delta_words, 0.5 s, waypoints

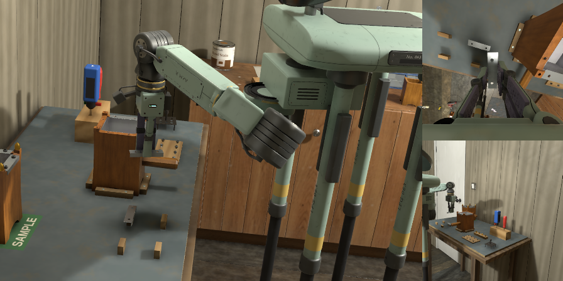R -90 627 1389, 0 100 0, -24 0 97, 18. Base. Camera 816, 4 39 92, 99 -10 0

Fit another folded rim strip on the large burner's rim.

R left 32 up 35 away 34 cw 34 close 6 B500500500
